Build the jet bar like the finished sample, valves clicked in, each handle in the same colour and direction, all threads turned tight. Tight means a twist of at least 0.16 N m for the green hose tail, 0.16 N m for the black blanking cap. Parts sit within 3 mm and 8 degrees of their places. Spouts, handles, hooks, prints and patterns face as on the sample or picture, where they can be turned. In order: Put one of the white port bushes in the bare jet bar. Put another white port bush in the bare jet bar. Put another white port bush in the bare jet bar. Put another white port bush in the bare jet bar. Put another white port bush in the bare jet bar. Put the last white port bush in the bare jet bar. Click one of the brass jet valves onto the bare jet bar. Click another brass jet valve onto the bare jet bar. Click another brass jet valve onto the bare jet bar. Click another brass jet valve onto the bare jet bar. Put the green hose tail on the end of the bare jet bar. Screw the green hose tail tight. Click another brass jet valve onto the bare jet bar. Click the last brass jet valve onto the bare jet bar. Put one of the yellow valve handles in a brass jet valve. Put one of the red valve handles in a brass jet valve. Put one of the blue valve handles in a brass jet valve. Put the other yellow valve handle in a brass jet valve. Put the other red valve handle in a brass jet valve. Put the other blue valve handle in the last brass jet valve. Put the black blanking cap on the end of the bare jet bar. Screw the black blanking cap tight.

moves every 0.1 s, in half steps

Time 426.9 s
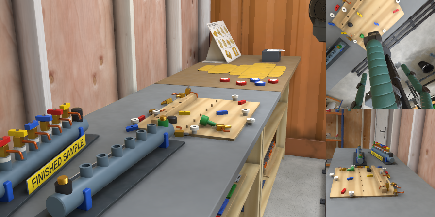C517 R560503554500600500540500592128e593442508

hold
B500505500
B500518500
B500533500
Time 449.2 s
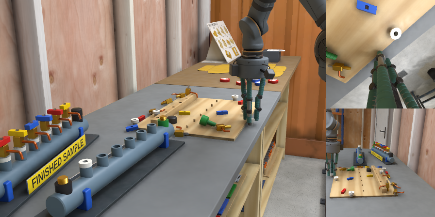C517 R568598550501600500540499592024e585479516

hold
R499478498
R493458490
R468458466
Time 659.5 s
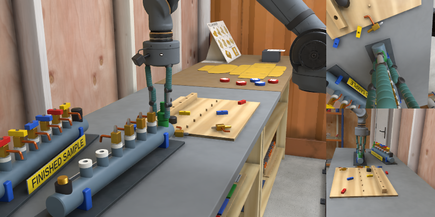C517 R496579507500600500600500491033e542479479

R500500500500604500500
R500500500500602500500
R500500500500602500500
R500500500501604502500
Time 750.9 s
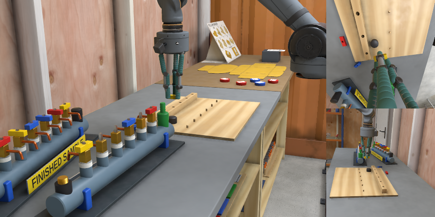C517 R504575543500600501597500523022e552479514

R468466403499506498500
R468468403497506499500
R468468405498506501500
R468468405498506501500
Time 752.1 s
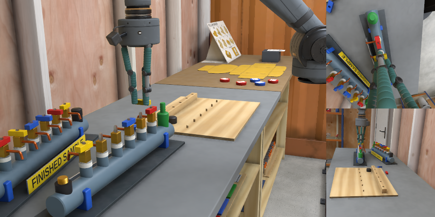C517 R484563480500600500600500509022e541479478

R491508478
hold
hold
hold
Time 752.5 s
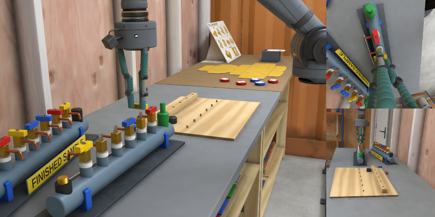C517 R482565477500600500600500509022e540480476

R500500500
R500502500
R502510499500502500500
R502518499
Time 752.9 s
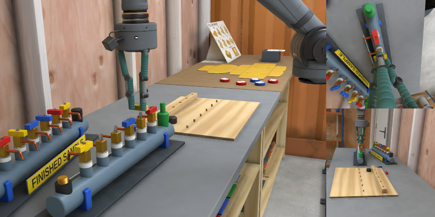C517 R483566477500600500600500508022e540480476

R500522500
R500520500
hold
R500510500
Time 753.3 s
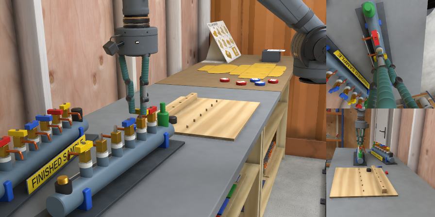C517 R483568477500600500600500508022e540480476

hold
hold
R500516500
R500524500
R500526500
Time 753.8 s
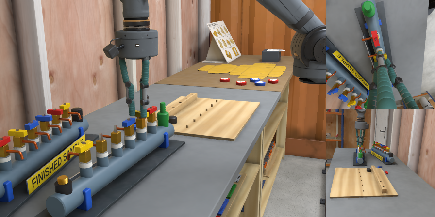C517 R483570477500600501600500508022e540481476

R500526500
R500524500
R500528500499502498500
hold
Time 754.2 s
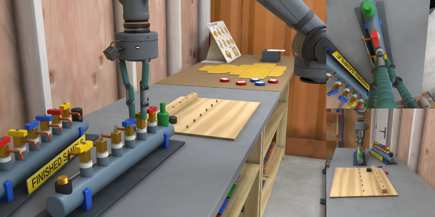C517 R483571477499600501600501507022e539481475

hold
R500520500499500498500
R500512500
R500504500
R500498500
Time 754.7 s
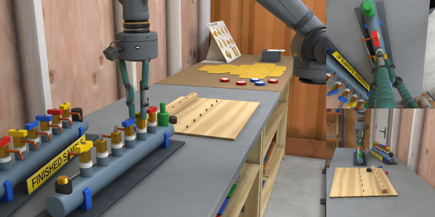C517 R483571477500600501600500507022e539481475

hold
hold
R500498500500500500511
hold
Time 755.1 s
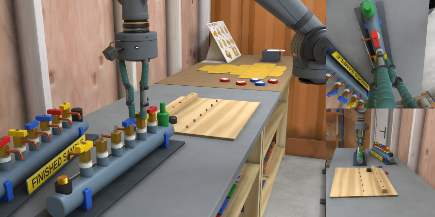C517 R483571477500600501600500507022e539481476

hold
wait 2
R500500500
hold
hold
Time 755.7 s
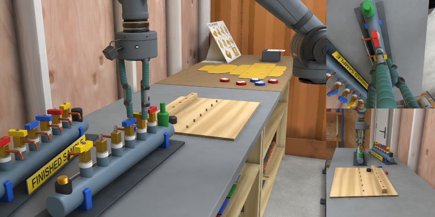C517 R483570477500600501600500507033e539481476

R499478504500496500500
R498460515501488502529
R500460540503478503500
R499470563504470505500
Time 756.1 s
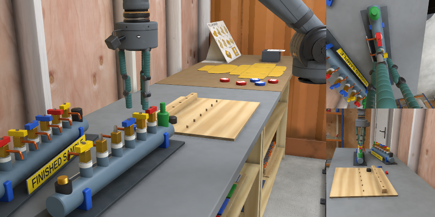C517 R483564481499600502599501517040e541479478

R497478576504466505500
R497486578504464505500
R497494576504464505500
R496502575506464505500
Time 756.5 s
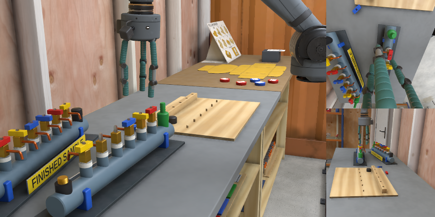C517 R482560498494600503590504542062e544478487

R497512576506464505500
R498518576506464505500
R498520576506466506500
R496522575508466506500
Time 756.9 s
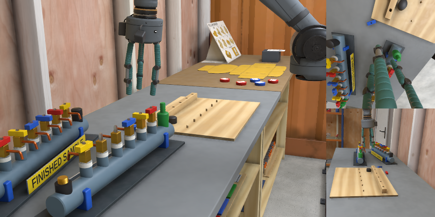C517 R481564514489599505575505566062e545478497

R496526575508466504500
R496530575508466504500
R496532575508464506500
R498532574510464505500
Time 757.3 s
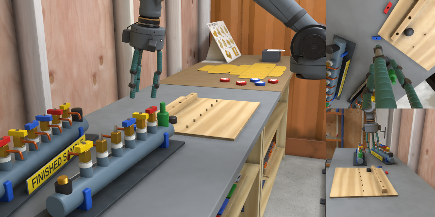C517 R480570531484598507555503584062e545481507

R498530574509466503500
R498530574509466503500
R496532575510466505500
R496532575510466505500
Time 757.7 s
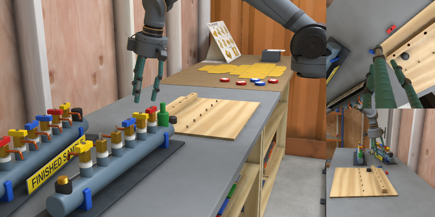C517 R479577547479597509531497595062e545486517

R498532574511466503500
R497534572511466503500
R496538568512466505500
R497540564512468505500
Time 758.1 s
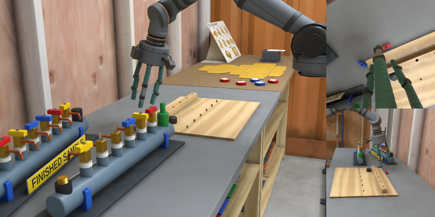C517 R479585563475596511505490599062e545494528

R498534547511476503500
R498526528507484502500
R499512511504490501500
R501504504
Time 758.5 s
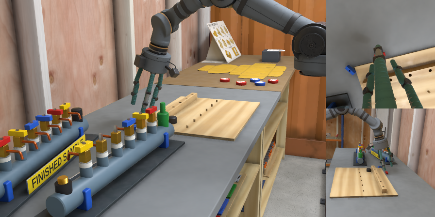C517 R478591570472595512491484598062e545498532

hold
hold
hold
R489508504
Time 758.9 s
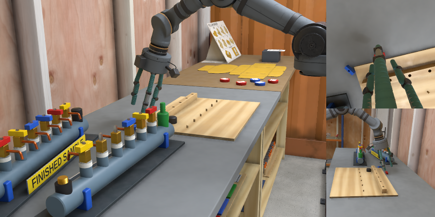C517 R478591571472595513491484598062e545498532

R478518505501500502500
R478526505
R485528505
R489526504
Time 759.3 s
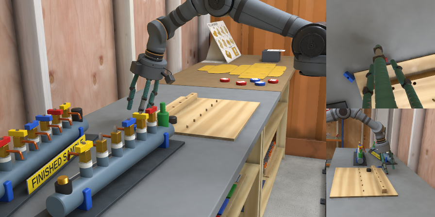C517 R474597572471595513491484598062e542504533

R492520502
R496512501
hold
hold
R500500500500500500460
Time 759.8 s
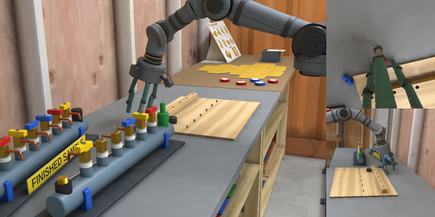C517 R473599572471595513491484598062e541507534

R500500500500500500460
R500500500500500500460
R500500500500500500460
R500500500500500500460
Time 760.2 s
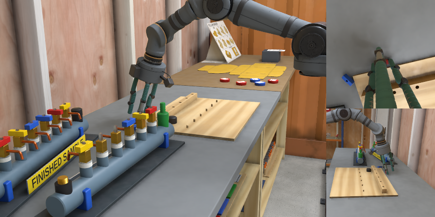C517 R473599572471595513491484598047e541507534

R500500500500500500490
R500500500500500500490
R500500500500500500490
hold
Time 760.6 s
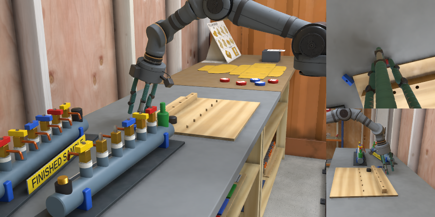C517 R473599572471595513491484598046e541507534

hold
R499476496500496500500
R498452486499490498500
R498442453500480494500
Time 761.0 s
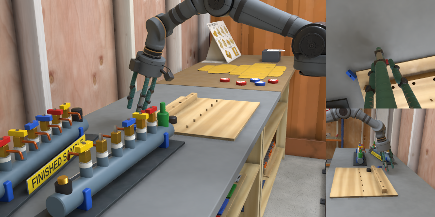C517 R473592570471595511485484598046e542504533

R494444420502472493500
R490450400502468493500
R493454395500466492500
R493458397500464492500
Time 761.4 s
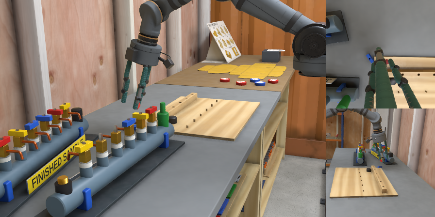C517 R472581548474596506461484591046e543494523

R493464395498464492500
R491468392498466494500
R491470392498466494500
R491470392498464494500
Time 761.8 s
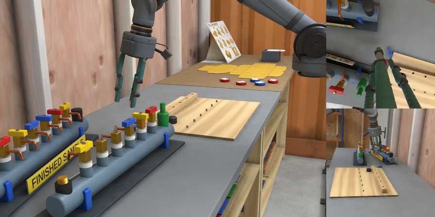C517 R470574525477597499438486577046e542488512

R491472392499466496500
R491474390497466499500
R491474392497466499500
R491474392497464499500
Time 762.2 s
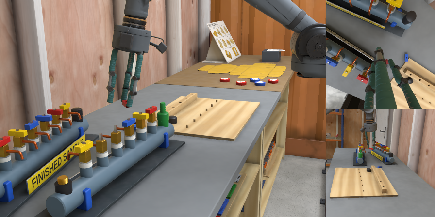C517 R468568501480598492419488558046e541485501

R489474392497464499500
R489474392497466499500
R491476392496466499500
R491478392496466501500
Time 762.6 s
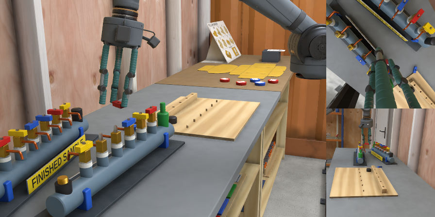C517 R466562477484598485407489535046e538486490

R491478392496466501500
R491482390496464501500
R489490390495464504500
R489504390495466506500
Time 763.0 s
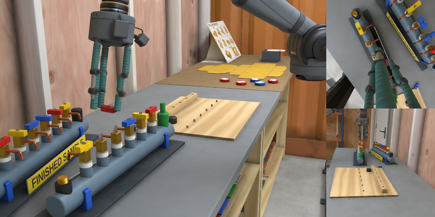C517 R464559452487597479401488509046e533490478

R491516396495468504500
R493518418495474504500
R494516447497482503500
R497508476
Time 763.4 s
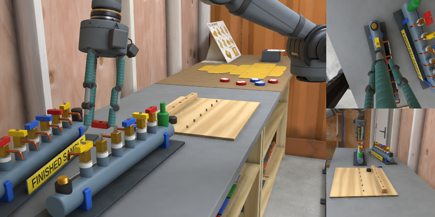C517 R463563436489596474401487491046e529496468

R498502492498498501500
hold
hold
R502506499497500503500
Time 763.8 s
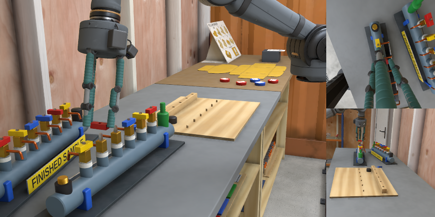C517 R463563436489596473401486491046e529496468

R502510499495498506500
R501512504
R501514502498500501500
R499518498
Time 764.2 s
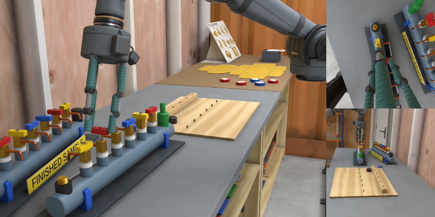C517 R463566436487595471402484491046e531494470

R500516500
hold
R500512500
hold
hold
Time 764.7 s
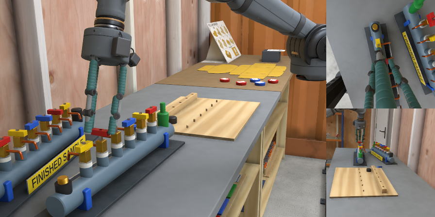C517 R463566436486595471402483491046e531494471

R500518500
R500526500
R500530500
R500530500
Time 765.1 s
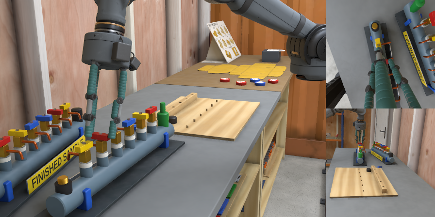C517 R463569436486595471402483491046e531495471

R500528500
R500528500
hold
hold
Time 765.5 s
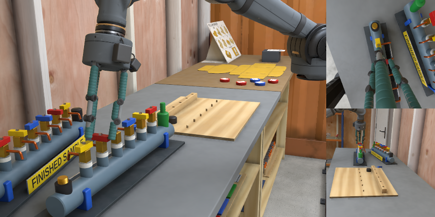C517 R463569436486595471402482491046e530495471

R500520500
R500512500
R500506500
R500500500
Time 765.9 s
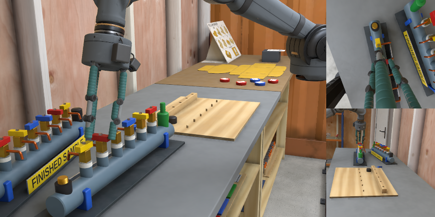C517 R463569436487595471402483491046e531495471

R500498500
hold
hold
R500498500500500500512
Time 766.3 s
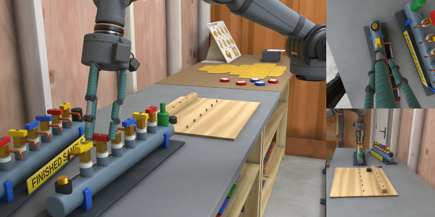C517 R463569436487595471402484491047e530495471

hold
hold
hold
hold
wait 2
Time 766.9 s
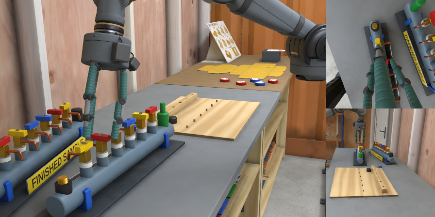C517 R463569436487595471402484491059e530495471

hold
R503480510502502499500
R505462524504506499477
R508460554506514498500
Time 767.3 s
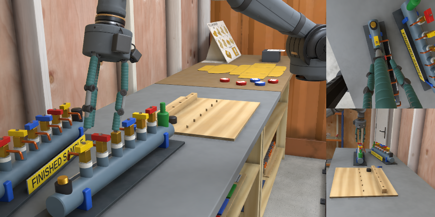C517 R464564440486595473401484494059e532493471

R509468583508520498500
R508478600509524495500
R509486604509524495500
R509502602510524497500
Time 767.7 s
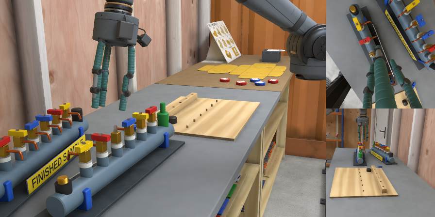C517 R466559461484597482402486511056e536487480

R509514602510524499500
R508522600510526499500
R508526598510526499500
R508532598511524501500
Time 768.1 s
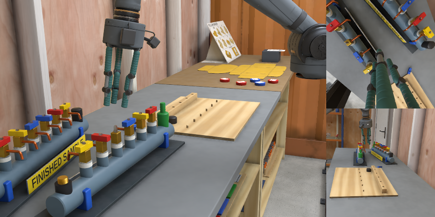C517 R467565483482598492405485529036e539485489

R508536598509524501500e512504545
R509536598509524501500
R509538598509524501500
R508538594509524503500
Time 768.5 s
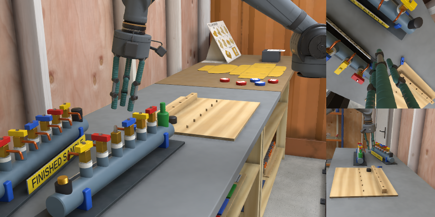C517 R469573505481598502412482545036e541486498

R508538594509524503500
R509536596508524504500
R507538596508524506500
R508542592508524506500
